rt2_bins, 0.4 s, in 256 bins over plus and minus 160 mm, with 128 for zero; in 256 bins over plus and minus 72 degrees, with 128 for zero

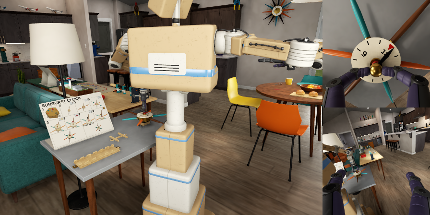R 235 -452 494, 54 83 -14, 79 -56 -27, 126, tips 0 -74 146, 0 74 147. L 299 357 106, 0 1 -100, 93 37 0, 19, tips 0 18 130, 0 -18 130. Base. Camera -1069 -385 637, 87 38 -31, 40 -92 -2

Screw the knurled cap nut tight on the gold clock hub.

0 128 128 128 128 128 128 0 128 128 128 128 128 128 128 128 128 127 128 43 247 128 128 128 128 128 128 128 128 128
